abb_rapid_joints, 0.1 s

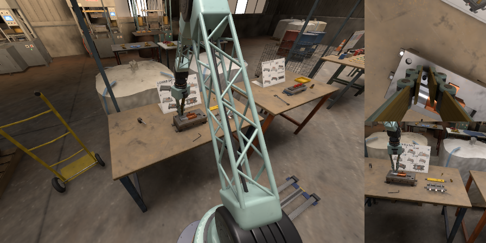R joints 13 45 97 0 38 -30, 828 -179 113, 0 0 -100, 30 -95 0, 14. Torso joints 189. Base. Camera 56 174 775, 67 -32 -67, -43 -90 0
MoveAbsJ [12.6,45.1,96.8,0.0,38.0,-30.3], vmax, fine, tool0;
g_MoveTo 13.7;
Set_torso [188.7];
Set_base [0.0,0.0,0.0];

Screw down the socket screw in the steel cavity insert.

MoveAbsJ [12.5,45.0,97.0,0.0,38.0,-43.1], vmax, fine, tool0;
g_MoveTo 0.0;
